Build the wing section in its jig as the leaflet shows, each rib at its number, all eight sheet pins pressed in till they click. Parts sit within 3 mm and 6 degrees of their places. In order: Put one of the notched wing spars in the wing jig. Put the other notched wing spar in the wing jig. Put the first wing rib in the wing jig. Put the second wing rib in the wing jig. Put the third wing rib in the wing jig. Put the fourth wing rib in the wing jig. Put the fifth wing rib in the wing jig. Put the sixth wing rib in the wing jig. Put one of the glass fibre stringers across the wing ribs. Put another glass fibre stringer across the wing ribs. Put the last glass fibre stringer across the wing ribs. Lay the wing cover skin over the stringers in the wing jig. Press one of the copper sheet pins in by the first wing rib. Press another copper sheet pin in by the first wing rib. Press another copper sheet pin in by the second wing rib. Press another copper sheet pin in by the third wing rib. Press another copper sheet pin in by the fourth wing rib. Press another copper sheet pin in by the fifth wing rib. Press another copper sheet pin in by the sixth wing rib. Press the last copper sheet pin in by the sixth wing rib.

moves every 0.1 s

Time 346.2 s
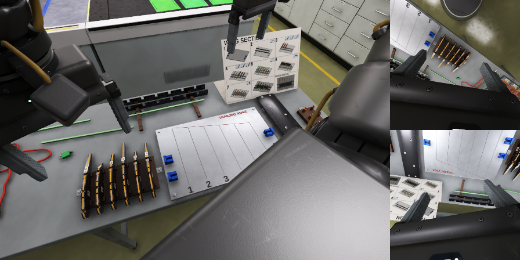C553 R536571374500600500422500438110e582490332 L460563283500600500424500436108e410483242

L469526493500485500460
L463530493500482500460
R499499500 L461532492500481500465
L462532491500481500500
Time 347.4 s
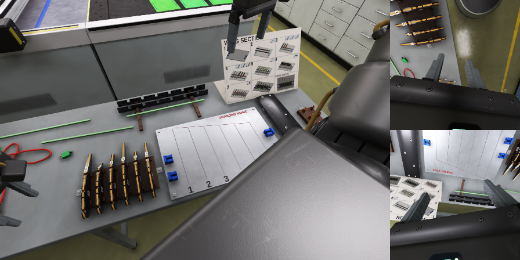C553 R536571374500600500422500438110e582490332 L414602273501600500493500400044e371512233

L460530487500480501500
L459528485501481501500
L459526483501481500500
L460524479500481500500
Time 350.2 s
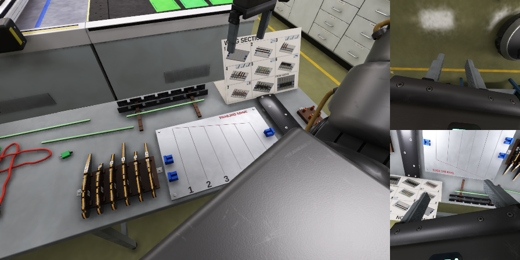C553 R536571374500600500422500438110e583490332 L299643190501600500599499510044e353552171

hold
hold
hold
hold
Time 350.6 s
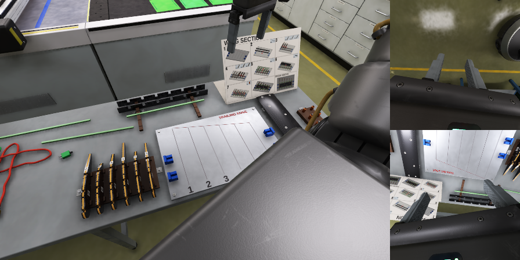C553 R536571374500600500422500438110e582490332 L298643190500600500600500510044e352552171

hold
L500500501
hold
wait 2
B500500498
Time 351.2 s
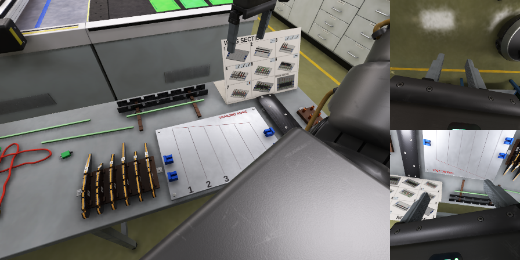C553 R536571374500600500422500438110e582490332 L298643191500600500600500510044e352552171

B501500493
B502500486
B502500478
R501501501 L500500502 B503500470
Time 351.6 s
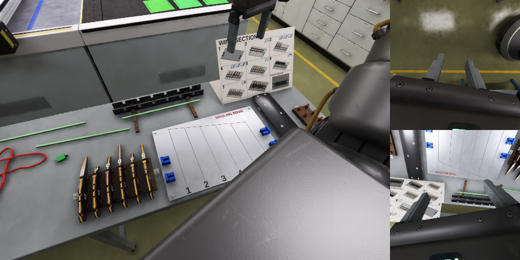C553 R536571374500600500422500438110e582490332 L298644191500600500600500510044e353552171

B504500462
R502500500 B504500456
B504500450
L501499501 B506500443
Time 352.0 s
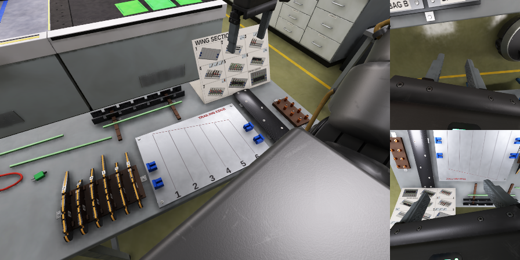C553 R536571374500600500422500438110e583490332 L298644191500600500600500510044e353552171

L501499501 B507500438
R501501501 B507500433
R501501501 L500500501 B507499429
B507499424
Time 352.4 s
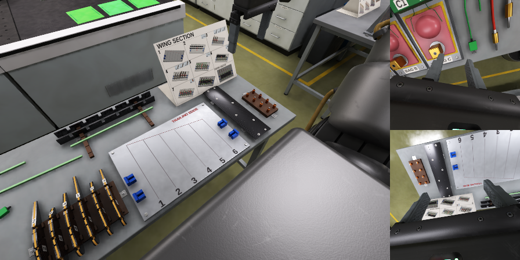C553 R536571374500600500422500438110e583490331 L298644191500600500600500510044e353552171

B508499420
L501499500 B508499420
R501500500 B508499418
L500500501 B508499416
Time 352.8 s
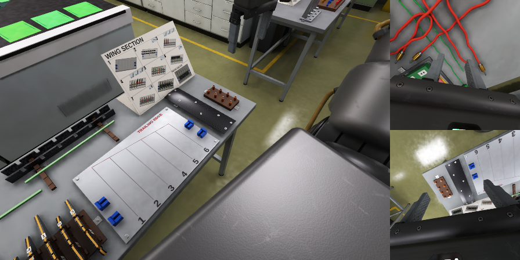C553 R536571374500600500422500438110e583490332 L298644191500600500600500510044e352552172

B509499416
B509499415
B508499416
B508499418
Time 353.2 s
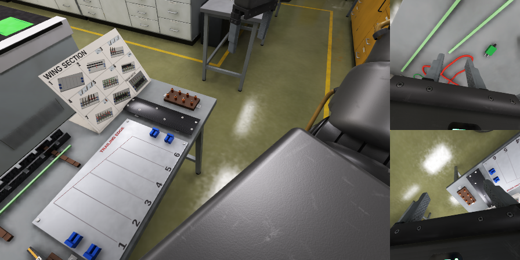C553 R537571374500600500422500438110e583490331 L298644191500600500600500510044e352552172

B508499421
B508499424
B507499427
L500500499 B507499432
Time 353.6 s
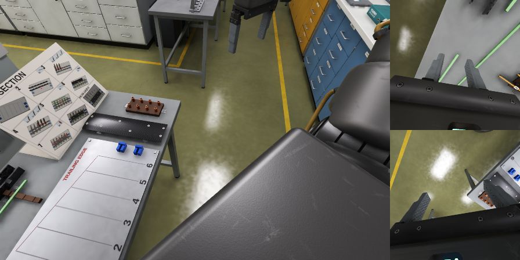C553 R536571374500600500422500438110e583490331 L298644191500600500600500510044e352552172

B506499436
B506499442
B505499448
R499499499 L500500499 B504499454
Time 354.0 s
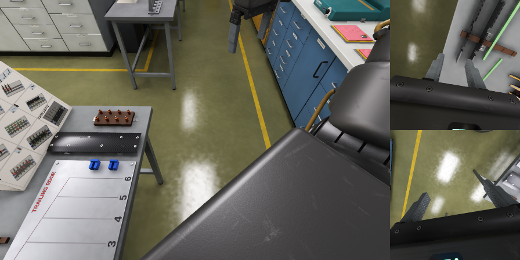C553 R536571374500600500422500438110e583490331 L298643191500600500600500510044e352552172

B504500461
L500500498 B503500468
R499500500 B502500476
B501500482
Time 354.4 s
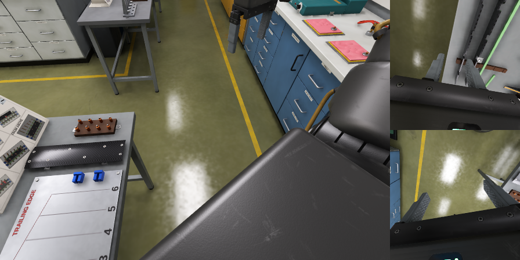C553 R536571374500600500422500438110e583490331 L298643191500600500600500510044e352552171

R499500500 L500500498 B501500490
L500500498
hold
hold
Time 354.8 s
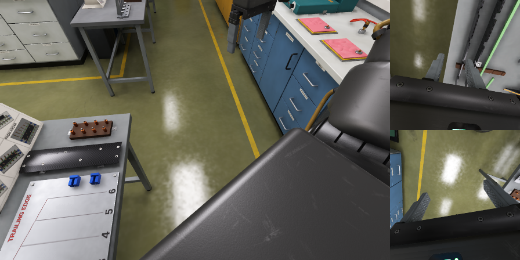C553 R536571374500600500422500438110e582490332 L298644191500600500600500510044e352552171

hold
hold
L501507493500499500500
L501514485500498500500
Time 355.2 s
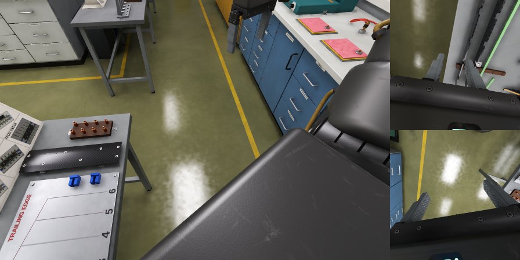C553 R536571374500600500422500438110e582490332 L298644190500600500599500510044e352552171

L500516482500498500500e501512492
L500512486500498500500
L500507492
hold
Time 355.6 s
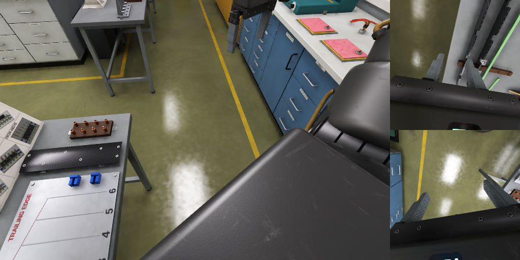C553 R536571374500600500422500438110e583490332 L298650184500600500599500513044e353556169

hold
hold
hold
hold
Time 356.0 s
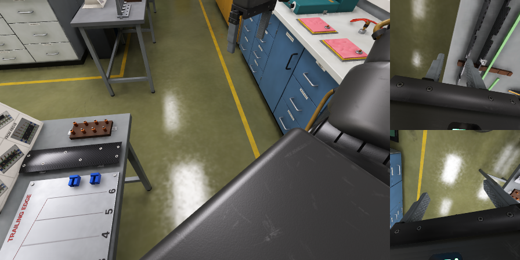C553 R536571374500600500422500438110e582490332 L298650184500600500599500513044e353556168

L505505514500500500482
L510509529
L513512541500501500500
L514515545
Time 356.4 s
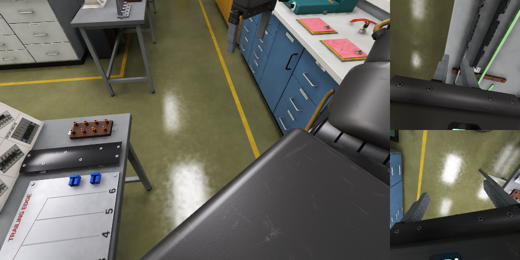C553 R536571374500600500422500438110e582490332 L301653194500600500599500513026e352557171

L513521540500501500500
L510526530
L506526515
L502524506
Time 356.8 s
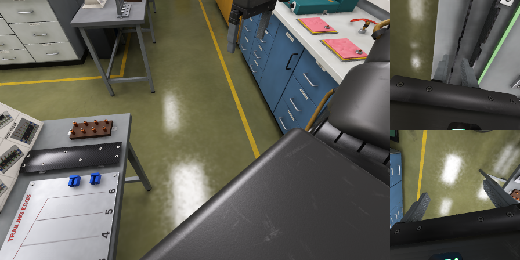C553 R536571374500600500422500438110e582490332 L306663206500600499599500512026e351562179

L500521500
L500517500
L500510500
hold
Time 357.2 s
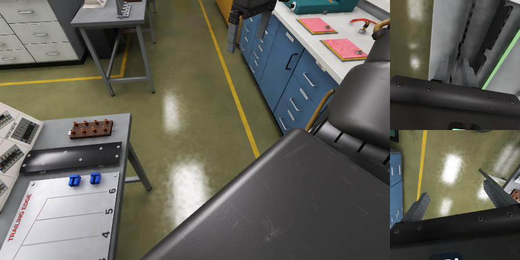C553 R536571374500600500422500438110e582490332 L306670207500600500599500512026e351566182

hold
L500500499500500500474
hold
hold
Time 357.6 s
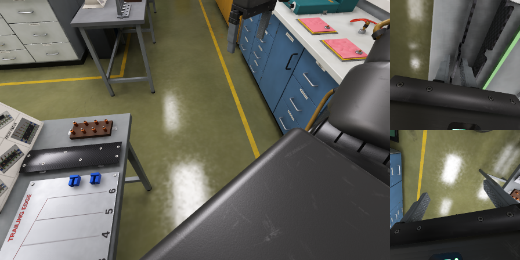C553 R536571374500600500422500438110e582490332 L306670207500600500599500512014e351566182

hold
hold
hold
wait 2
L500483500
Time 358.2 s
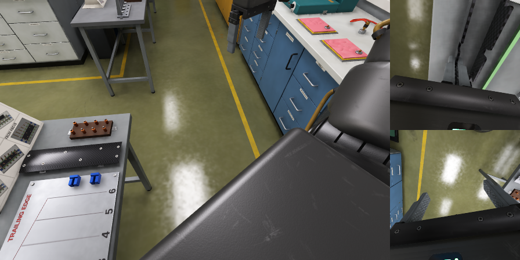C553 R536571374500600500422500438110e582490332 L306670207500600500599500512004e351566182

L501466500
L505453501
L514453501
L530466504
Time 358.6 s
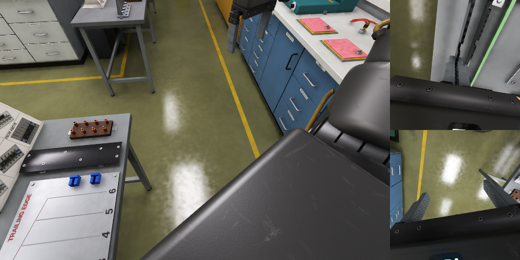C553 R536571374500600500422500438110e582490332 L308654207500600500599500512004e352557173

L546484507
L554496511
L553499517
L551500524e500497499
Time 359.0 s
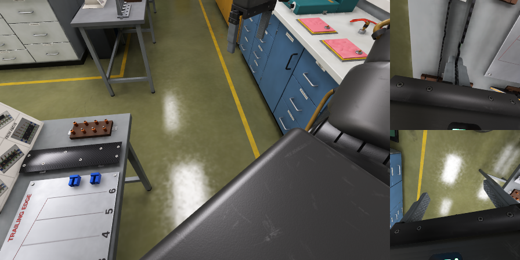C553 R536571374500600500422500438110e582490332 L328650212499600500599501512004e354555163

L549500530e496497511
L547500534e495499520
L547501534e494501525
L546500534e492500529
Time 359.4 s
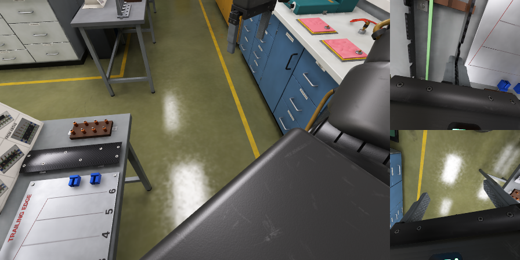C553 R536571374500600500422500438110e582490332 L348650224500600500599501512004e353555170

L544499534e492500534
L545500534e493500539
L545500534e495501544
L546500534e497500548
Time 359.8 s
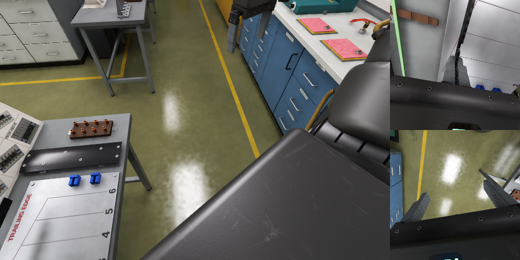C553 R536571374500600500422500438110e582490332 L367650238500600500599500512004e350555187

L545499534500501500500
L545500534
L544501533
L540508530
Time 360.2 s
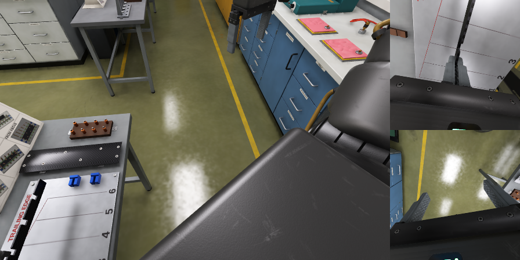C553 R536571374500600500422500438110e582490332 L386650252499600500599501511004e352556209

L534515526
L522523517
L511525508e506518515
L503517501e501510503
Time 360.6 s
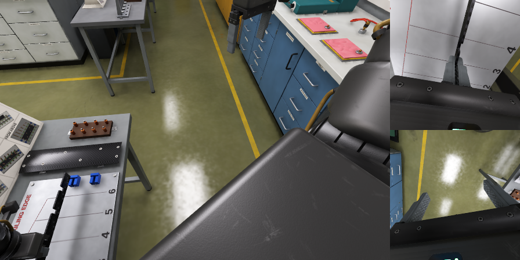C553 R536571374500600500422500438110e582490331 L396659259500600499599501511004e356563223

L500506500e499503499
Le499501498
hold
L500500500500500500500
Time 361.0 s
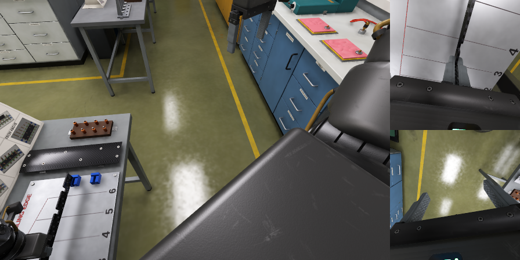C553 R536571374500600500422500438110e582490332 L396660260500600500599500511004e356564223

hold
L500502499
L500504499
L500506499
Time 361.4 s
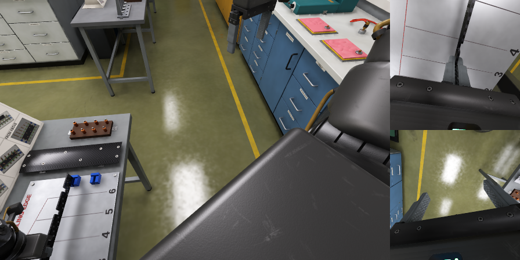C553 R536571374500600500422500438110e582490332 L396661260500600500599500511004e356565223

L500506499
L501505500
L500505500
L500505500
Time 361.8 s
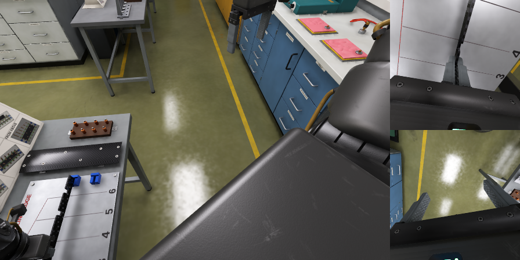C553 R536571374500600500422500438110e582490332 L396664260500600500599500511004e356567223

L500506500
L500506500
L500506499
L500505499
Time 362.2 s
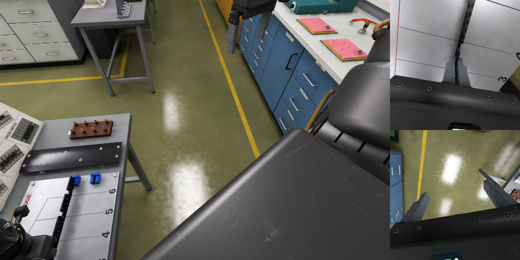C553 R536571374500600500422500438110e582490332 L396666260500600500599500511004e357569223

L500505500
L500504500
L500503500
hold
hold
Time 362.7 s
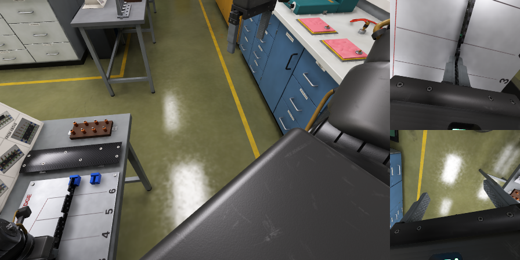C553 R536571374500600500422500438110e582490332 L396668260500600500599500511004e357570223

L500500500
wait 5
L500500500500500500523
hold
hold
hold
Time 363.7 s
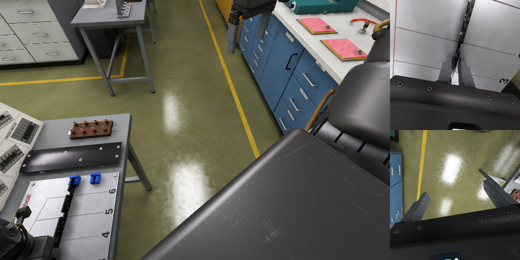C553 R536571374500600500422500438110e582490332 L396668260500600500599500511022e357570223

hold
hold
L500491500
L500474500
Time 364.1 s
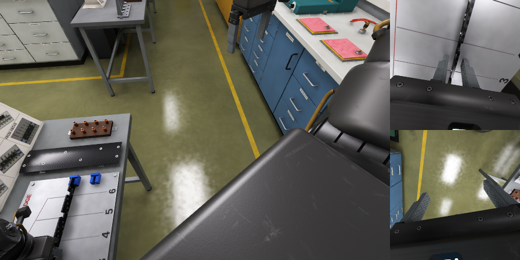C553 R536571374500600500422500438110e582490332 L396667260500600500599500511027e357569223

L495462495
L486458487
L474468476500500499518
L464484467
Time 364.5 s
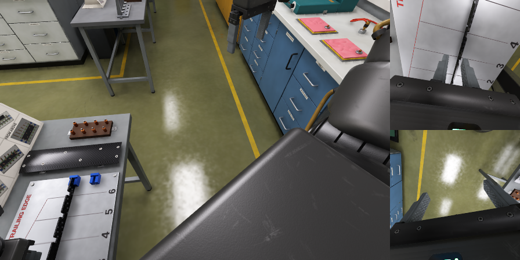C553 R536571374500600500422500438110e582490331 L390651255500600501599500511027e352558213

L458496461
L456500460e495494440
L457500461e499493444
L457499462500499501500
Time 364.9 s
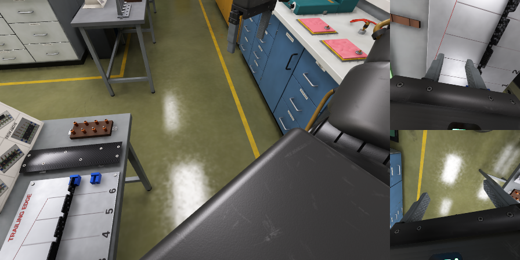C553 R536571374500600500422500438110e583490332 L373650239501600500599499511045e351556189

L459499462
L458500462
L457500462
L456500461
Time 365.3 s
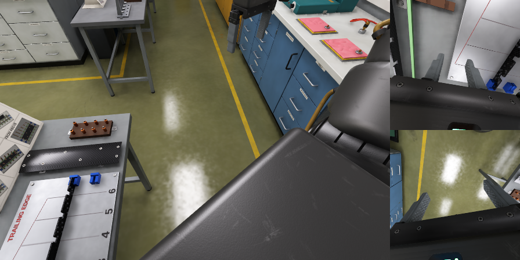C553 R536571374500600500422500438110e582490332 L354650223500600501599500512045e353556168

L458500462
L458499461
L458499461
L457500461e505497484
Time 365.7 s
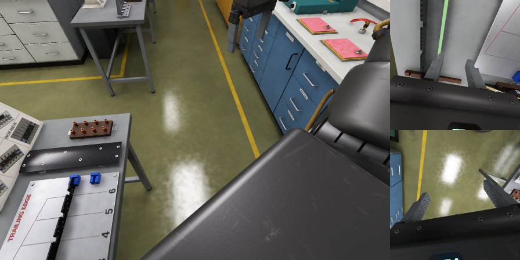C553 R536571374500600500422500438110e582490332 L337650207500600501599499512045e357556155

L457500462499499500500
L457499462
L462500466
L469500472500500501500
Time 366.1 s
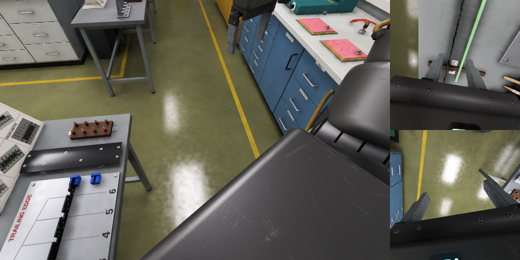C553 R536572374500600500422500438110e583490332 L319651191501600500599499513045e358556153

L478500481
L487499488
L493499494
hold
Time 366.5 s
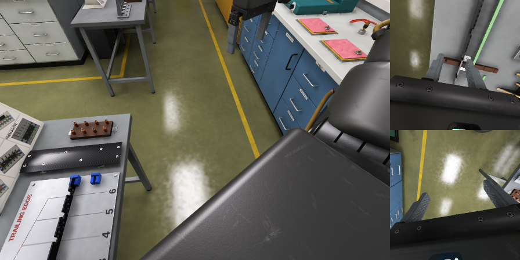C553 R536571374500600500422500438110e582490332 L312650185501600501599499513045e358557154

hold
hold
L500500500
hold
L500500499
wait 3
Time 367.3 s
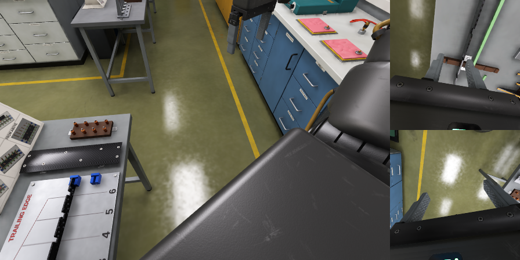C553 R536571374500600500422500438110e582490332 L312650185500600500599500513045e358557154

L503504514500500500482
L507509529
L509512542500501500500
L509515545
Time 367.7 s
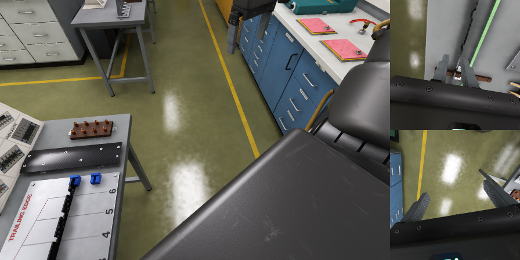C553 R536571374500600500422500438110e582490332 L315654198500600500599500512027e356558160

L508521540500501500500
L506526529e494507526
L504526515
L501523505
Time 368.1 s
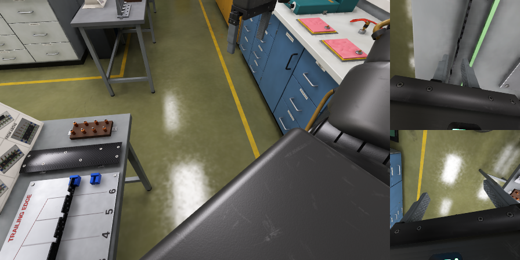C553 R536571374500600500422500438110e582490332 L317664208501600500599499511027e353561170

L500521500
L500517499
L500510500
hold
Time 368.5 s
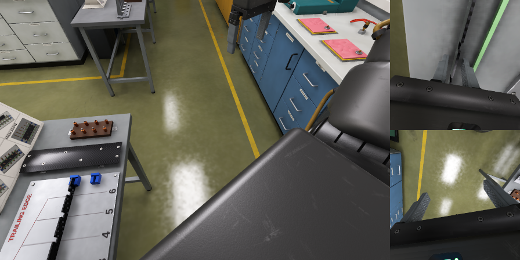C553 R536571374500600500422500438110e582490332 L317671208500600500599500512027e353564173

hold
L501499500500501500474
hold
L500500500
hold
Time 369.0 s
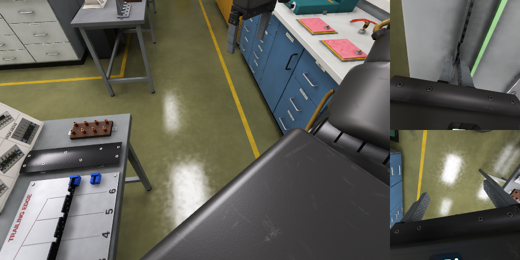C553 R536571374500600500422500438110e582490332 L317670208500600500599500511005e352564173

hold
hold
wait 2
L500482500
L501464500
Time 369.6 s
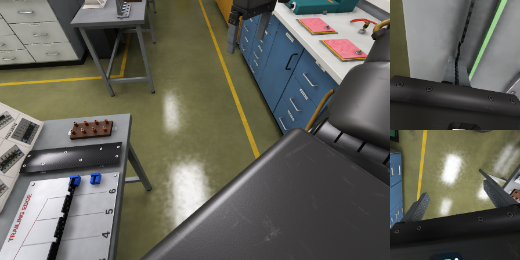C553 R536571374500600500422500438110e583490332 L317668208500600500599500511004e353563172

L507453501
L517453501
L534468504
L549486507
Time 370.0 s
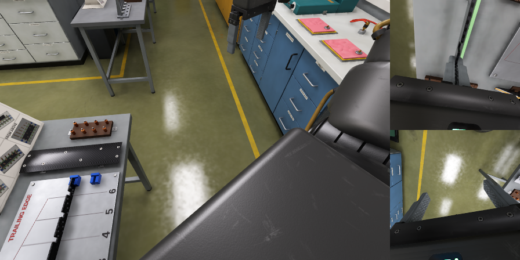C553 R536571374500600500422500438110e582490332 L324651209500600500599500511004e354556163

L555498513
L556501518
L553500525e496499511
L551500530e492498523
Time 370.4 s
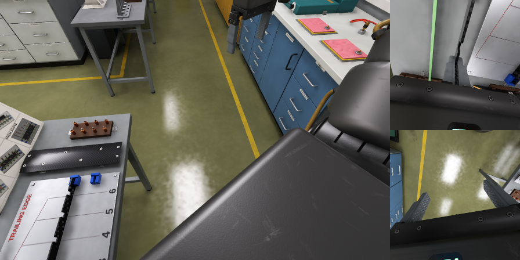C553 R536571374500600500422500438110e582490332 L347650216500600500599500511004e355556162

L550500533e490498532
L550500534
L548500533
L549500533
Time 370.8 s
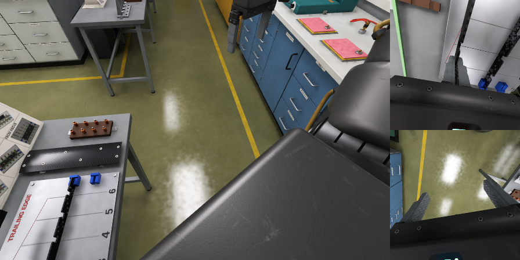C553 R536571374500600500422500438110e582490332 L367650230500600500599500511004e351556177

L548500533
L549500534e498502560
L548499534e504500566
L549499534500500500500e508493572
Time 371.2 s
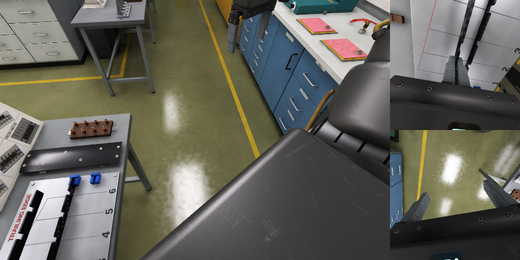C553 R536571374500600500422500438110e582490332 L388650244500600500599500511004e351557202

L548500533e514492573
L547501532
L544506530
L539514526
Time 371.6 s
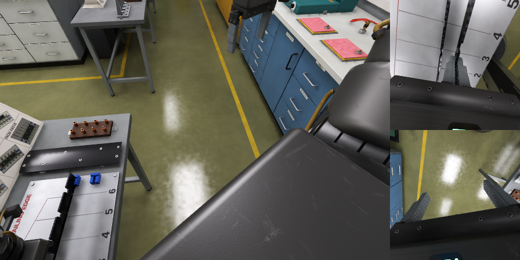C553 R536571374500600500422500438110e582490332 L407651257500600500599500511004e359556231

L525522517
L512526508
L503518502
hold
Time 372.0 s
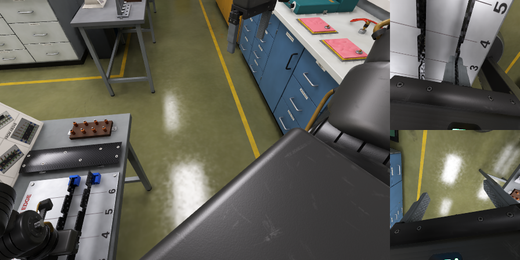C553 R536571374500600500422500438110e582490331 L414660261500600500599500511004e364565240

hold
hold
hold
L500500500
